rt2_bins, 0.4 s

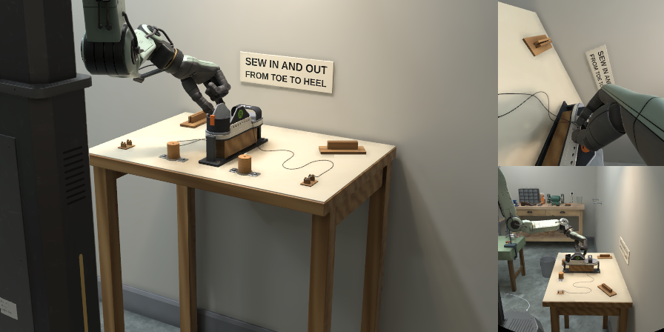R 592 97 907, 9 -56 -83, 99 -2 13, 2, tips 19 41 149, 21 72 150, 8 53 90, -13 48 80. Base. Camera -889 -977 1380, 79 52 -33, 55 -83 1

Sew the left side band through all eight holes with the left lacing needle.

0 128 129 136 98 126 128 250 128 128 128 128 128 128 128 128 128 128 128 128 128 128 128
